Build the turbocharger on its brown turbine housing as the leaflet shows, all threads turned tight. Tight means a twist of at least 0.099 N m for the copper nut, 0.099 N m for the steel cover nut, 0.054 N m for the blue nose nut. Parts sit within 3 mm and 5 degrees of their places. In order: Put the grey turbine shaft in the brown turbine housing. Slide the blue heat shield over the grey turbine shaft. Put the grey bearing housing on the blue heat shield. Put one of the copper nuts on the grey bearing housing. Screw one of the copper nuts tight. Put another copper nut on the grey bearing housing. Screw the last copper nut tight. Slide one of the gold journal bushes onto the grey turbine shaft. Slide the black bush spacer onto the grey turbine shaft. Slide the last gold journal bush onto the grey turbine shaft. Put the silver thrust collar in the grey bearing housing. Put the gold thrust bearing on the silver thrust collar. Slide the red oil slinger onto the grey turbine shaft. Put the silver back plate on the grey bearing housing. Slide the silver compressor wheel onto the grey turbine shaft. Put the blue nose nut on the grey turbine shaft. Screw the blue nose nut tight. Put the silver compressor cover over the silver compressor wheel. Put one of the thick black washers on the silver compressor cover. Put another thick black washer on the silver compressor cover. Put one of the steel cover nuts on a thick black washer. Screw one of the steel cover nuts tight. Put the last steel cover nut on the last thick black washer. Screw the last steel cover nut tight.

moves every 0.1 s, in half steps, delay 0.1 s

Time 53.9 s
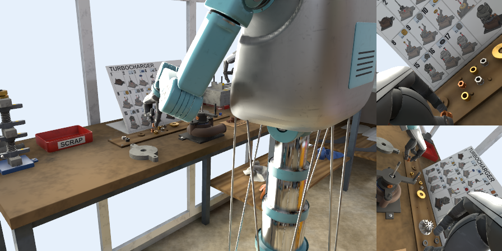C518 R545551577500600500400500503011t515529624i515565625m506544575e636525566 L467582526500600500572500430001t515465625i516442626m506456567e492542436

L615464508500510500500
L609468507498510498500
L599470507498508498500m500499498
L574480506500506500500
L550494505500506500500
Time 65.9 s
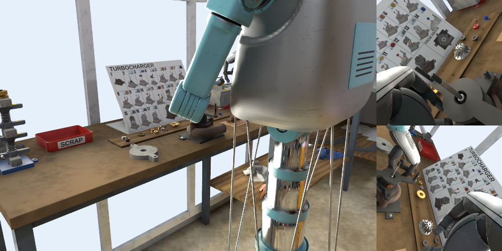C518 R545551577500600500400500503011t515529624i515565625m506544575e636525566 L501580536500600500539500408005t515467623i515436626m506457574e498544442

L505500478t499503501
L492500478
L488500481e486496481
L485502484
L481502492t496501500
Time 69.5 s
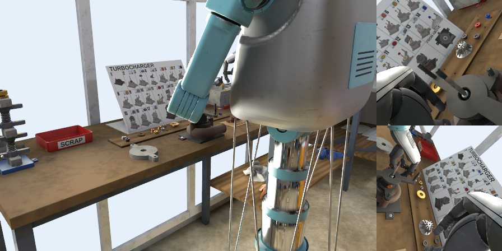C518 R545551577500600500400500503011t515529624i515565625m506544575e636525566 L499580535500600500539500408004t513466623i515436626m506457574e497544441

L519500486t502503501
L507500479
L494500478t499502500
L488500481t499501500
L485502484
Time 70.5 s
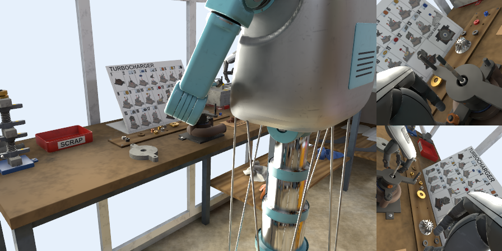C518 R545551577500600500400500503011t515529624i515565625m506544575e636525566 L497580530500600500540500408013t514474625i515436626m506457574e496544437

L500498518t500495499
L507500516t501496499
L511500515t503496500
L519500514t505497500
L524500511t506499500
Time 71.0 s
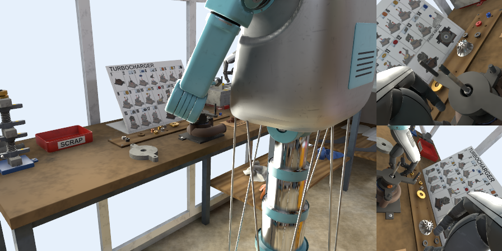C518 R545551577500600500400500503011t515529624i515565625m506544575e636525566 L498580535500600500539500408006t510467623i515436626m506457574e496543440

L527502500t506502501
L519500486t502503501
L507500479t500503501
L494500478t499502500
L488500481
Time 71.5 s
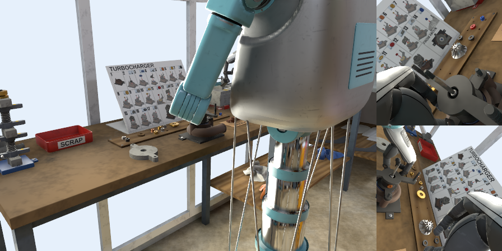C518 R545551577500600500400500503011t515529624i515565625m506544575e636525566 L502580532500600500539500408007t517469624i515436626m506457574e498545439

L485502486
L479502491t496501500
L478500497t495500500
L478500506t494498499
L483500513
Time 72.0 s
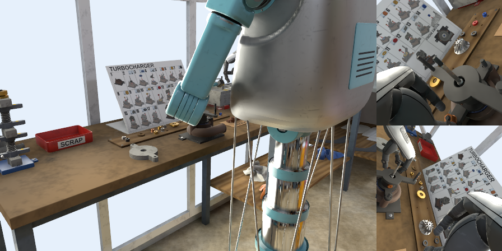C518 R545551577500600500400500503011t515529624i515565625m506544575e636525566 L499580530500600500540500408013t516474625i515436626m506457574e496544436

L490500516t498495499
L498498518t501495499
Lt502496500
Lt503496500
Lt504497500
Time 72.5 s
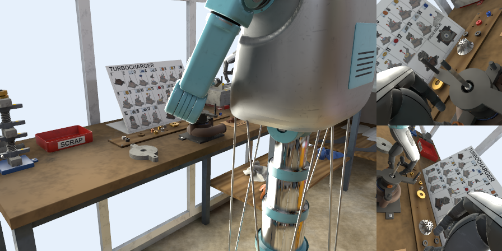C518 R545551577500600500400500503011t515529624i515565625m506544575e636525566 L497580533500600500539500408008t511470624i515436626m506457574e496544439

Lt505499500
L502500502
L507502506t505502501
L512502509
L520502512t505504501
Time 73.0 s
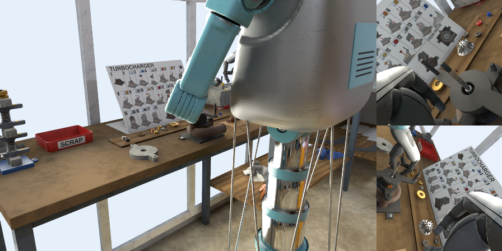C518 R545551577500600500400500503011t515529624i515565625m506544575e636525566 L497580534500600500539500408005t513467624i515436626m506457574e496544440

L526502512t506505501
L527500500
L519500486t500503500
L505500478t498501500
L492500478t497500500
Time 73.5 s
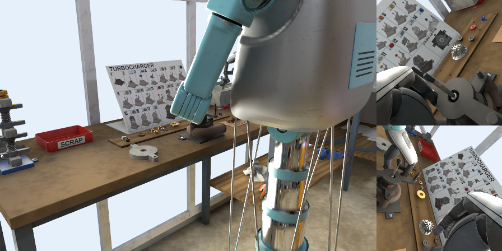C518 R545551577500600500400500503011t515529624i515565625m506544575e636525566 L502580534500600500539500408009t518471624i515436626m506457574e499545441

L488500481
L485502486t498499500
L481502492
L478500497t496498500
L478500506
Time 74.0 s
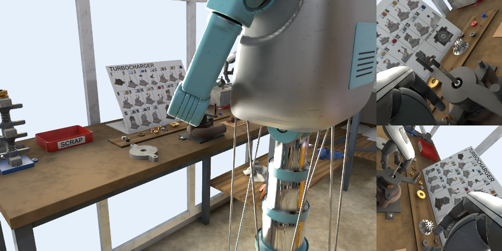C518 R545551577500600500400500503011t515529624i515565625m506544575e636525566 L500580530501600500539500408012t518473625i515436626m506457574e497545437

L483500513t495495499
L492500517t498494499
L498498518t500494498
L507500516t502496499
L512500513t503498499
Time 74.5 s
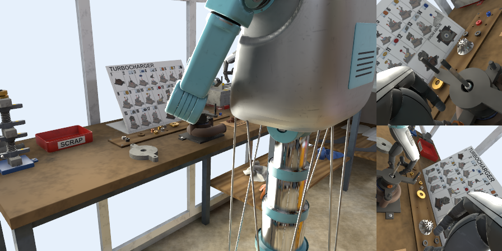C518 R545551577500600500400500503011t515529624i515565625m506544575e636525566 L497580533500600500539500408007t511468624i515436626m506457574e496544439

L519500514t504500500e505500515
L524500511t505502501
L528500502t508502501
L521500486t504503501
L507500477t500502501
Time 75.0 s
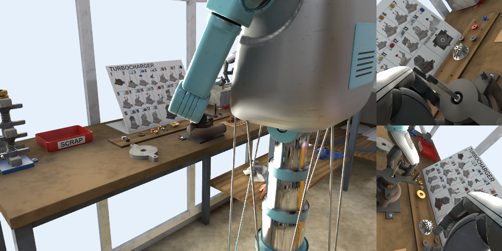C518 R545551577500600500400500503011t515529624i515565625m506544575e636525566 L502580535500600500539500408006t516468624i515436626m506457574e498544442

L495502476
L489502475
L489500475500498500500t497501500
L493500484500484500500
L497502493500466500500
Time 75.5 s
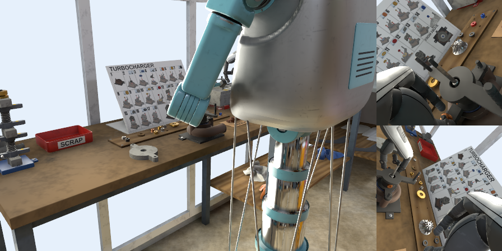C518 R545551577500600500400500503011t515529624i515565625m506544575e636525566 L501580529500600500541500409008t515470625i515436626m506457574e497545436

L500502498500442500500
L502502500500422502500
L502502498500412502500t501500500e581512552
L502502498500414502500
L500502498500432500500e540496550
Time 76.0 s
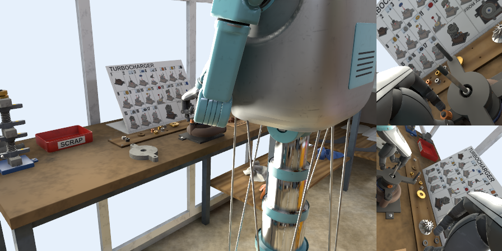C518 R545551577500600500400500503011t515529624i515565625m506544575e636525566 L501581528500600500587500451008t515470625i515436626m506457574e513549443

L500502500500454500500e510492537
L500500500500476502500
hold
hold
hold
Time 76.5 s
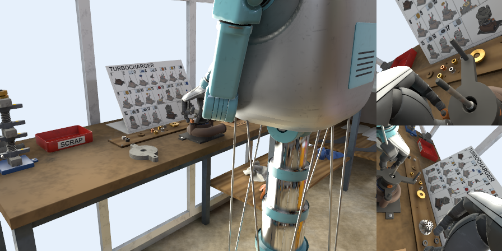C518 R545551577500600500400500503011t515529624i515565625m506544575e636525566 L501581528500600500598500478008t515470625i515436626m506457574e519548450

L500500502500512500500t500501500
L499500504498522500500
L500500502498528500500
L500500502500526498500
L500500500500516498500
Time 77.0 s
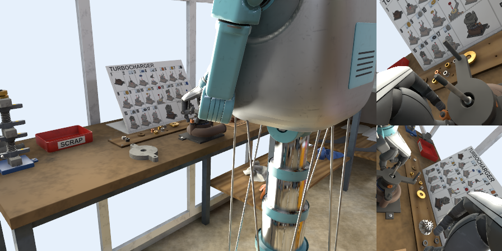C518 R545551577500600500400500503011t515529624i515565625m506544575e636525566 L501581528500600499593500463009t515471625i515436626m506457574e516548448

hold
hold
Lt500496500i501505500
L500500500t500494500i501507500
Li501507500
Lt500495500
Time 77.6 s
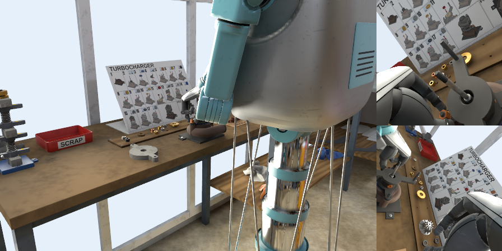C518 R545551577500600500400500503011t515529624i515565625m506544575e636525566 L501581528500600500591499459005t515468625i516440626m506457574e514548447

Li500502499
Lt501486495i503517494m500500499
Lt503473488i506530486m500500497
Lt505464480i508539477
L502500500500502500500t505465481m500500497
L502500500500516500500t505465481m500500497
L500498500500528500500i508538478m500500497e470498479
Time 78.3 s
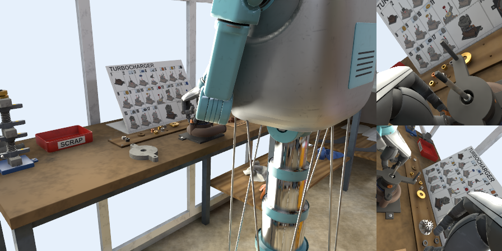C518 R545551577500600500400500503011t515529624i515565625m506544575e636525566 L501581528500600500591500459000t515463624i516442626m507457571e514548447

L500498500500534500500m500500497
L502500500500536500500
L502500500500536498500t502465482m500500497
L502500500500536498500
L502500502500536498500
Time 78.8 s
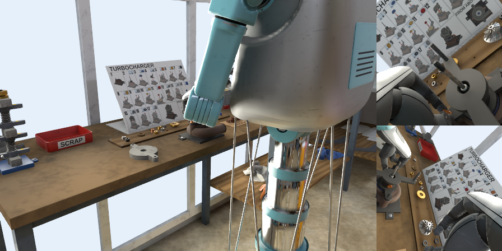C518 R545551577500600500400500503011t515529624i515565625m506544575e636525566 L501581528500600499575500434000t519463624i516442626m507456567e506547441

L503500503500536500500t499466482m500499497
L503500503500536500500
L504500501500534498500
L504500501500522498500
L506500501500510498500
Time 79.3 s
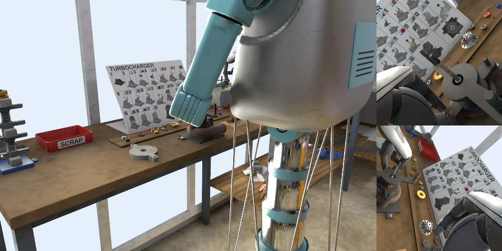C518 R545551577500600500400500503011t515529624i515565625m506544575e636525566 L500581528499600500550500414000t521463624i516443626m507455563e498545436

Lt495466482i508538477
hold
L506498501500498498500
L506498501500488498500
L505496503498482500500
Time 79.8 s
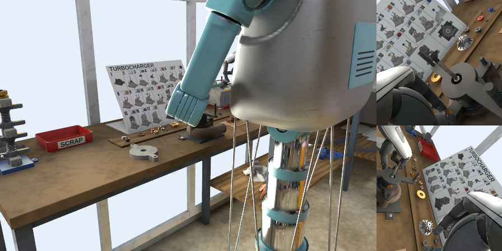C518 R545551577500600500400500503011t515529624i515565625m506544575e636525566 L500581528500600500547500412000t521463624i516443626m507455563e497544436

L503496503498496500500t495466482i508539477e496498507
L504496501500514498500
L504496501502516498500
hold
Lt494466482i508540476
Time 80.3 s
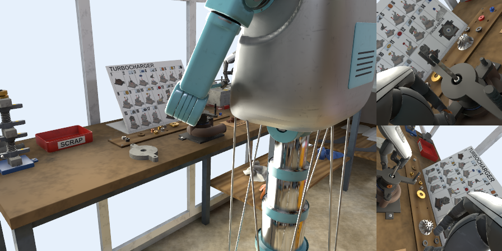C518 R545551577500600500400500503011t515529624i515565625m506544575e636525566 L500581528500600500547500412000t520463624i516442626m507455563e496544436

hold
L504496501500498500500
L504496501500488500500
L503496503500482500500
L503496503500500498500
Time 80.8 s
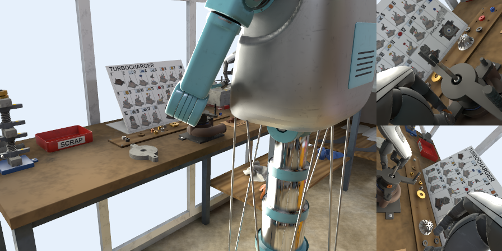C518 R545551577500600500400500503011t515529624i515565625m506544575e636525566 L501581528499600500550500413000t519463624i516442626m507455563e497544436

L502496500500518498500
L502496500500518500500
hold
Lt494466482i508541475
hold
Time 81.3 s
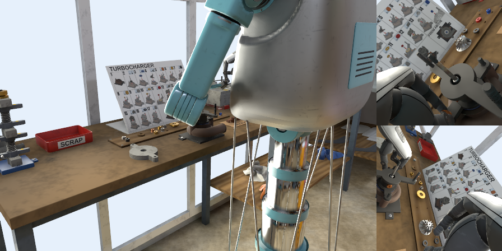C518 R545551577500600500400500503011t515529624i515565625m506544575e636525566 L501581528499600500545500411000t518463624i516442626m507455563e496544436

L497498497498498500500
L495498497498490500500
L495498497498484500500
L495498497498500500500
L495498497498522500500
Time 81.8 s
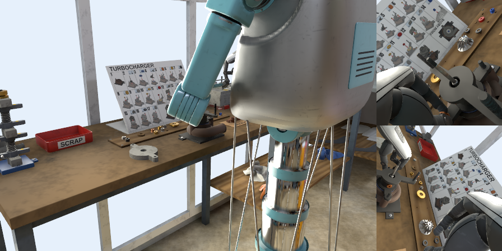C518 R545551577500600500400500503011t515529624i515565625m506544575e636525566 L502581529500600500550500414000t515463624i516443626m507455563e498545437

L495498497500522500500
hold
L494498499498502500500
hold
L495498497498498500500t498475488i506532483
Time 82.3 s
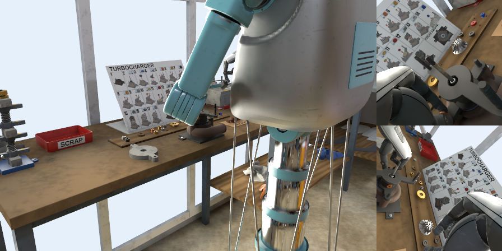C518 R545551577500600500400500503011t515529624i515565625m506544575e636525566 L502581529500600501541501409000t516463624i516442626m507455563e495543435

L495500497498486500500t498491497i502512496
L495502497498472500500t500501500i500499500
L495502497498464500500t500501500i500498500
L495502497498464500500t500501500i499498500
L495502497498476500500t500502500i499498500
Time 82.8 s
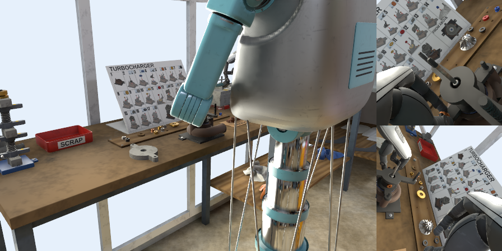C518 R545551577500600500400500503011t515529624i515565625m506544575e636525566 L501581529500600500555500417002t516465624i516440626m507455563e500545437

L498500498500490500500t500505500i499495499m500500502
Lt500507500i500494499m500502504
L500500500t500505500i500496499m500501507
Lt500502500i500499500m500500504
Lt500499500i500501500m500500502
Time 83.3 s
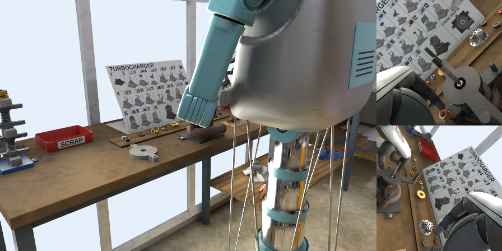C518 R545551577500600500400500503011t515529624i515565625m506544575e636525566 L501581528500600500564500423011t516471624i515434625m507457567e503546438

L500498500i500502500m500500502
L500486500
L496470499500502500500m500500502
L484458490500510500500m499500502e468490495
L466452476500522500500m499500502
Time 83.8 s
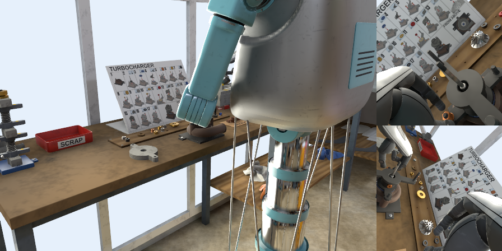C518 R545551577500600500400500503011t515529624i515565625m506544575e636525566 L500576528500600500563500422009t516470624i515436626m507457571e500545438

L441446459500536500500m500500502
L424442445500548500500m500500502
L415438439498554500500
L413438440498556500500
L418442443500552500500m500499501
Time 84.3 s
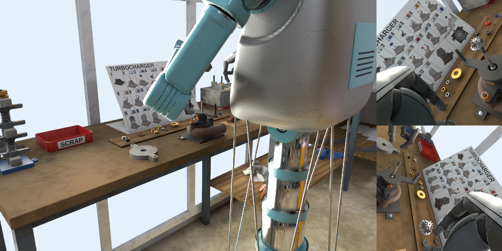C518 R545551577500600500400500503011t515529624i515565625m506544575e636525566 L485563517500600500533500406009t516471624i515436626m506457573e482536425

L429448450500544498500
L448462464500532498500
L468476479500520500500
L488490491500510500500
L497496497
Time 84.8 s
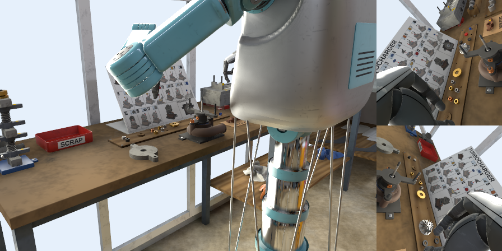C518 R545551577500600500400500503011t515529624i515565625m506544575e636525566 L469551505499600500498500400009t516471624i515436626m506456574e468519411

hold
hold
hold
Le486478497
Le473456492
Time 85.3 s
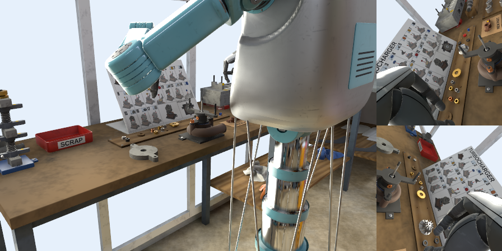C518 R545551577500600500400500503011t515529624i515565625m506544575e636525566 L468551505499600500496500400009t516471624i515436626m506456574e468518411

Le471450492
Le475452495
Le478454495
Le482456498
Le484460501
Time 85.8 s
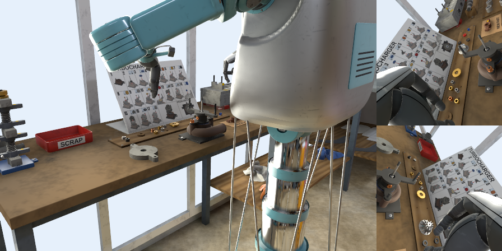C518 R545551577500600500400500503011t515529624i515565625m506544575e636525566 L468551505499600500497500400009t516471624i515436626m506456574e461506409

hold
hold
hold
L498506508500492500500
L496514518500482500500
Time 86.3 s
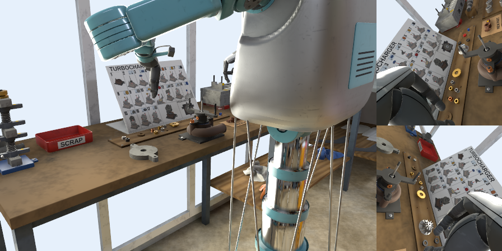C518 R545551577500600500400500503011t515529624i515565625m506544575e636525566 L468551505499600500497500400009t516471624i515436626m506456574e459501409

L493526533500470500500
L490536545500460500500
L489540551500452500500e511546555
L489540553500450500500e516546561
L491540553500450500500e521550566
